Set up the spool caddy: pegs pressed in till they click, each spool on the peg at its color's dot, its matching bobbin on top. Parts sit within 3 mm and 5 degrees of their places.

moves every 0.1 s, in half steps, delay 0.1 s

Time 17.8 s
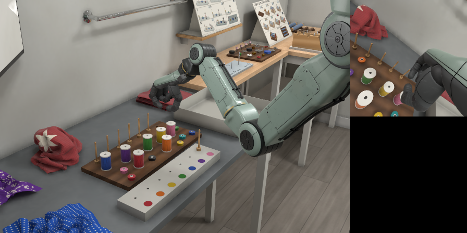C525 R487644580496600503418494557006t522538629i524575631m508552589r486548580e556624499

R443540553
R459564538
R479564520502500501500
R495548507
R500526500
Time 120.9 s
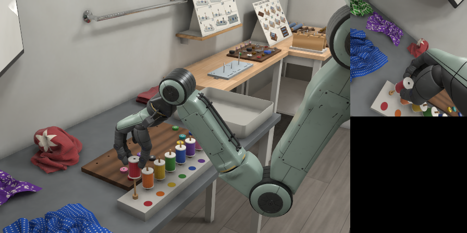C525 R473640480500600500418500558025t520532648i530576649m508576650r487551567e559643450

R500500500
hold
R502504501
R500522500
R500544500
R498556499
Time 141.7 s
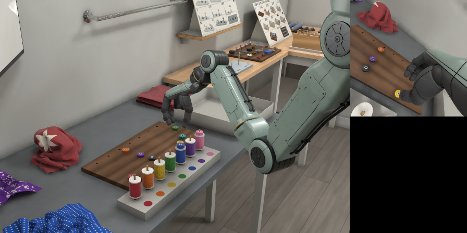C525 R503651567500600499418501557036t519528649i531584650m508584650r487548580e565633489

R495534595
R495538593
R496540587
R496536563
R498530538
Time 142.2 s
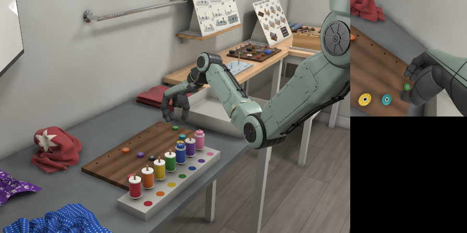C525 R502659590500600499418501557036t519528649i531584650m508584650r487548580e563625502

R498518516
hold
hold
hold
R500520500t500502500i500498500m500498500
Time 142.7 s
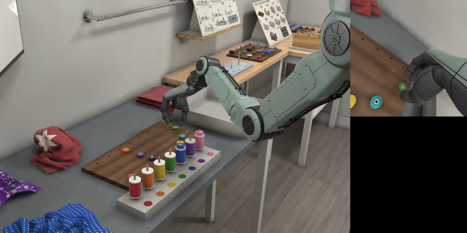C525 R501663595500600500418500558036t519528649i531584650m508584650r487548580e562622504

R500534500t500505500i500495500m500495500
R501530498t500505500i500495500m500495500
R500514500t500505500i500495500m500495500
R500506500t500504500i500495500m500495500
Rt500505500i500495500m500495500
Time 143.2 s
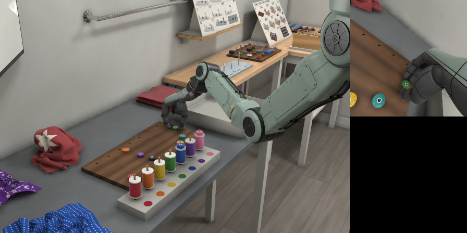C525 R501669595500600500418500558025t520533649i531578650m508577650r487548580e563623504

Rt500505500i500495500m500495500
Rt500506500i500495500m500495500
Rt500507499i500494500m500495500
Rt500505499i499499500m500499500
Rt500508498i499498499m500498499r500500499
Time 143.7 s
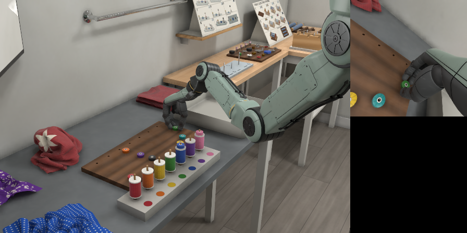C525 R501668595500600500418500558018t520534650i531571651m509571651r487548580e563623504

R499504497t501512497i499497498m499497498r500500496
R500490485t501514496i499495498m499495497
R497470469r500500496
R496456445i499494498m500494498r500500497
R497454421r500500497
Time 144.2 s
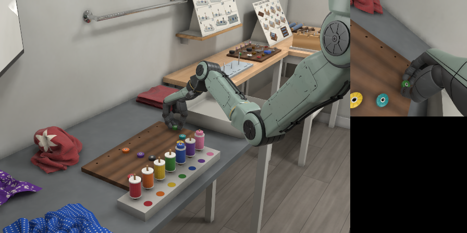C525 R501664590500600500418500558016t519537649i531572650m508571650r487548575e563627499

R497458409r500501497
R496464406
R496466406r500501497
R496466406
R496466406r500501497
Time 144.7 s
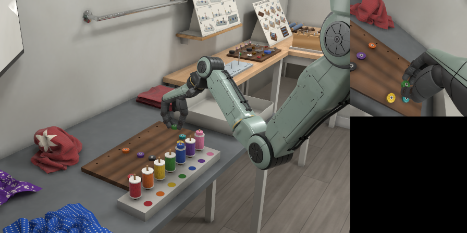C525 R500653565500600501418499558016t519536649i531572650m508571650r487550570e566636483

R495466403
R495466403
R496468406r500501499
R496468406
R497470404
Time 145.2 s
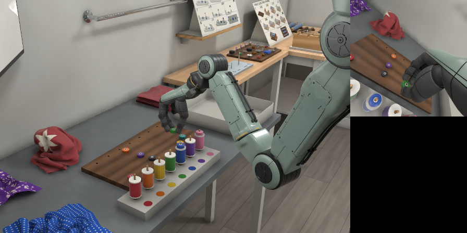C525 R499645542500600501418499558016t519536649i531572650m508571650r487551568e567641473

R497478404
R495490410
R495508436
R500520463
R500518485
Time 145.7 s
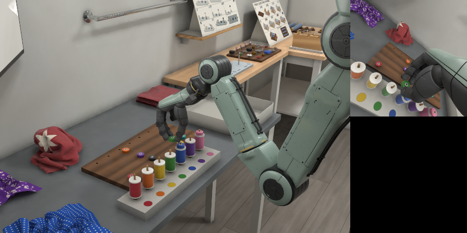C525 R498642517500600501418499558016t519536649i531572650m508571650r487551567e571645460

hold
R500500500498500499500
hold
hold
R495502491
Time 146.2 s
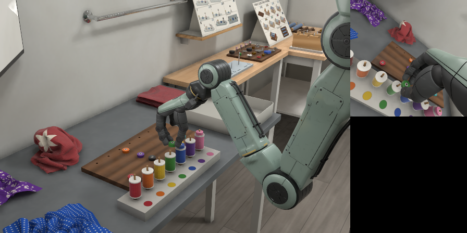C525 R498643516500600500418500558016t519536649i531572650m508571650r487551567e571645460

R490506483
R491506486
R496506494
R500506500
R501508503
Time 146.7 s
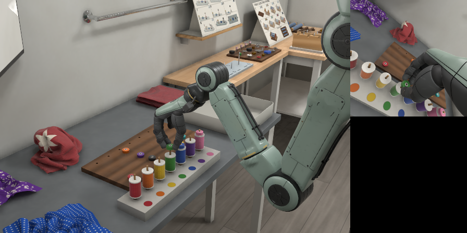C525 R497645514500600500418500558016t519536649i531572650m508571650r487551567e571645458

R499510502
R500510500
R501506498
hold
R500500500
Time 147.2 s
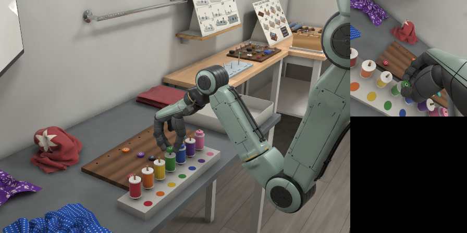C525 R497647514500600500418500558016t519536649i531572650m508571650r487551567e573646457

hold
R500502500m500493497
R500512500
R500520500
R500516500
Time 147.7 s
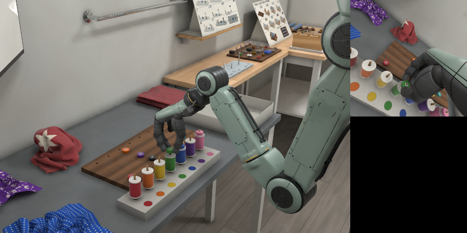C525 R497649514500600500418501558016t519536649i531572650m509571650r487551567e574646456

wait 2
Rt501509498i499496499m499495498
R500500500t500503500i500499500m500498500
Rt500499500i500501500m500501500
R500498500
Ri500501500m500501500
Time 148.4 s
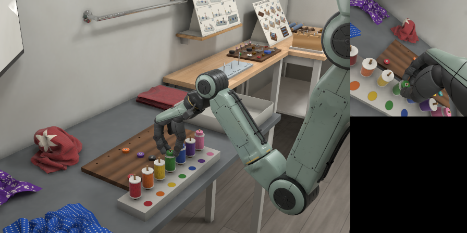C525 R497650514500600500418500558019t519534649i531572650m508572650r487551567e574646456

R499494502500502500500t500499500i500501500m500501500
R491472512500512500500t500497500i500503500m500503500
R479458526500526500500t500493500i500507500m500509500r500499503
R457482548500532500500t500492500i500510500m500511500r500497507
R439516566500530500500t500496500m500508500r500497508
